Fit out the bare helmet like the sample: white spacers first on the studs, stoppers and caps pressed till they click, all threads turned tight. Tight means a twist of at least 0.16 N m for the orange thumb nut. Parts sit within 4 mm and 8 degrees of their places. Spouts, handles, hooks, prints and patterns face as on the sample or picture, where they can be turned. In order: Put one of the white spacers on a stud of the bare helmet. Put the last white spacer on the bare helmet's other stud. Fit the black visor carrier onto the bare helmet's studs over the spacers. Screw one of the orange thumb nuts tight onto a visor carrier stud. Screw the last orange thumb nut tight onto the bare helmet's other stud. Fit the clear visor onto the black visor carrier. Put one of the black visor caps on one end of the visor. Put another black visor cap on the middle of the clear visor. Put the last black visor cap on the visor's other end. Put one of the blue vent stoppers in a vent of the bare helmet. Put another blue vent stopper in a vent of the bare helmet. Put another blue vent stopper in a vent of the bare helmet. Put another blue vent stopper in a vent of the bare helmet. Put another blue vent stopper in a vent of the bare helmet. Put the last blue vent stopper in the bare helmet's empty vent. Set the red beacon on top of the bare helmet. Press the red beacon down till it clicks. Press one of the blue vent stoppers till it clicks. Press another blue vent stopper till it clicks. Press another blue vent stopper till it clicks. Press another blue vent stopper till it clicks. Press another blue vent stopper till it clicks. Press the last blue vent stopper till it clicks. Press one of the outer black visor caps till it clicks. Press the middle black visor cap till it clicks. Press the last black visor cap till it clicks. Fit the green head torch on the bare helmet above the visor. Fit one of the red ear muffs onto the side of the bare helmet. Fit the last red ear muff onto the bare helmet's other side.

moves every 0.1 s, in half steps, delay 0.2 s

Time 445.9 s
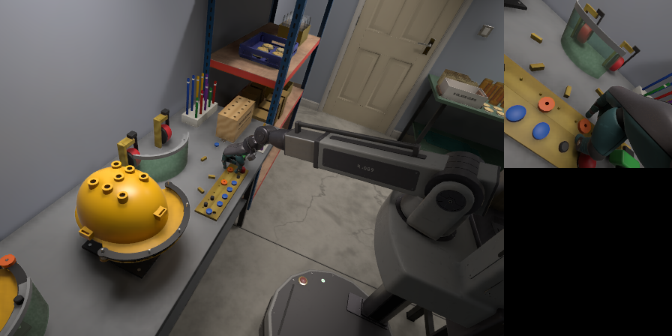C540 R513688464503600499407503537017t515522622i515573623m506537587r491531578l482532570e557629444

Rt500501500
Rt500505500i500497500
Rt500508500i500494500
Rt500510501i501491500
Rt500510500i501491499
Rt500499500i500499500
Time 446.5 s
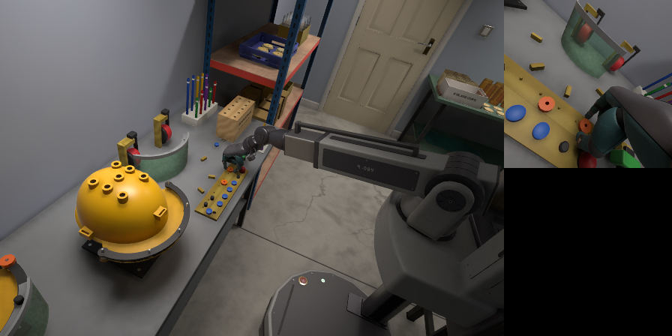C540 R513688465503600499407503537007t515529622i515567623m506537587r491531578l482532570e557629444

Rt500503498i500497500m500499498r500499498l501500499
Rt501508496i501492498m500498496r500499496l501499496
Rt501510496i501490498m500498496l502499496
Rt501511497i502489498m500498496r500499496l502499496
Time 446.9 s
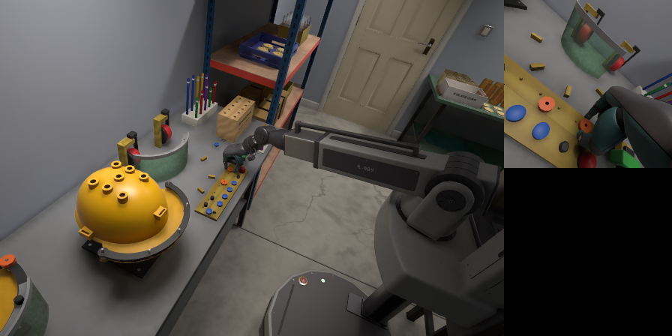C540 R513688465503600499407503537005t516531621i515566623m506536585r491531577l482532569e557629444

Rm500498496r500499496l502500496
Rm500498496r500499496l501499496
Ri501489498m500499496r500499496l501499496
Rm500499496r500499496l500499496
